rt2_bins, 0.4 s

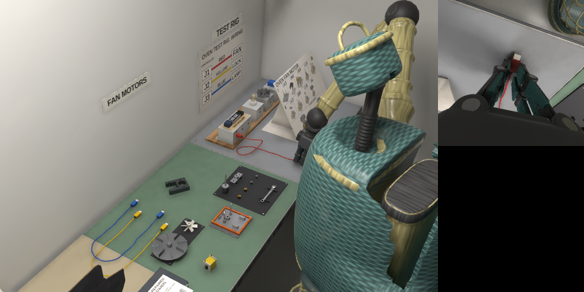R 485 -382 23, 20 4 -98, -23 97 0, 15. Base. Camera -414 1018 1276, 57 -57 -59, -70 -71 1

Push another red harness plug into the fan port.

0 136 132 148 127 125 111 255 128 128 128
